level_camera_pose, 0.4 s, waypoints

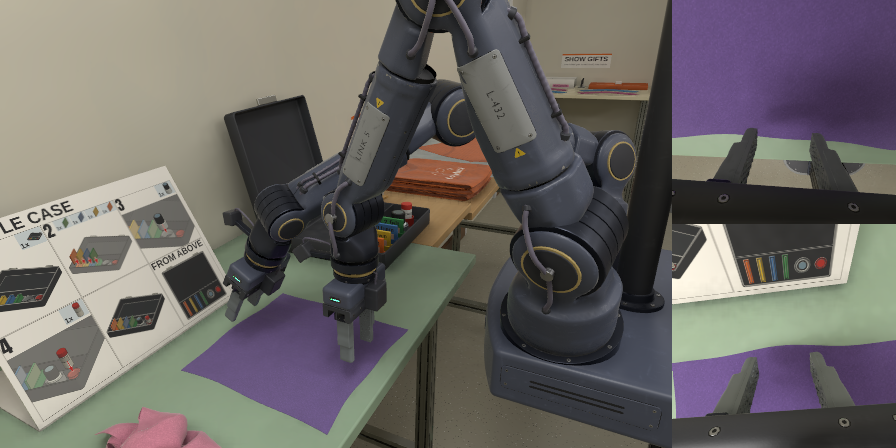R -185 461 778, -40 88 26, 53 0 85, 49. L 15 462 654, 0 100 0, 53 0 85, 50. Base. Camera 514, -1 37 93, 100 4 0
R454615444460588526553500585049 L504615413500600500553500585050 B500500500

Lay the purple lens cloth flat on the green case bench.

R453624445459588525553500585049 L504625413500600500553500585050
